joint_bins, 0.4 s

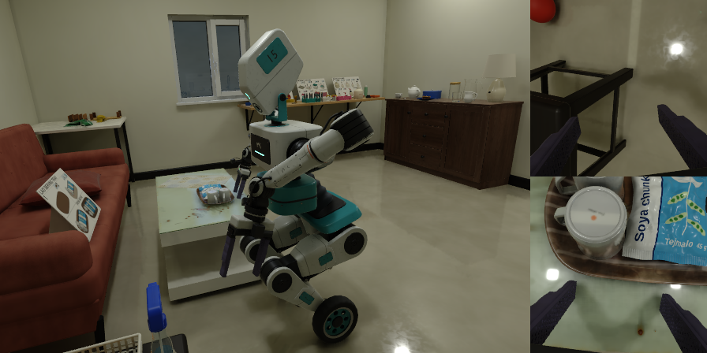R joints 65 132 -123 98 -43 26 -67, 68 -646 24, 34 -4 -94, -12 -99 0, 110. L joints -11 117 -10 139 69 -47 163, 364 363 144, 34 6 -94, -92 -17 -34, 102. Torso joints 20. Base. Camera 590 1184 685, -35 -89 -28, -93 38 -5

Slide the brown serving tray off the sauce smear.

123 114 133 124 130 123 139 220 128 128 128 128 128 128 128 204 128 128 128 128
